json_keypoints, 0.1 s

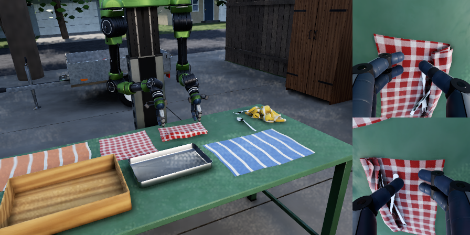R 444 -80 52, 23 0 -97, -97 13 -23, 22, tips 0 -20 146, 12 19 147, -12 19 147. L 478 132 53, 23 0 -97, 97 -9 23, 22, tips 0 20 145, 12 -19 147, -12 -19 147. Base. Camera 1787 -504 673, -86 33 -39, 38 93 -5
{"right": {"points": [416.2, -80.1, 168.7, 464.2, -82.6, 56.7, 423.4, -77.3, 47.1], "thumb": [0.0, -20.2, 145.7], "index": [11.5, 19.1, 146.8], "middle": [-11.5, 19.1, 146.9]}, "left": {"points": [450.7, 132.1, 170.0, 498.9, 130.1, 58.1, 458.0, 134.1, 48.4], "thumb": [0.0, 20.1, 145.2], "index": [11.5, -19.1, 146.8], "middle": [-11.5, -19.1, 146.6]}, "base": [0.0, 0.0, 0.000]}

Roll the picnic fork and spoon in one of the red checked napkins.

{"right": {"points": [416.9, -78.4, 169.5, 462.0, -81.2, 56.3, 420.8, -75.5, 47.7], "thumb": [0.0, -20.3, 145.7], "index": [11.5, 19.3, 146.8], "middle": [-11.5, 18.4, 146.8]}, "left": {"points": [451.9, 132.9, 171.1, 497.5, 130.7, 58.2, 456.3, 134.9, 49.4], "thumb": [0.0, 20.2, 145.2], "index": [11.5, -19.3, 146.8], "middle": [-11.5, -19.2, 146.5]}}
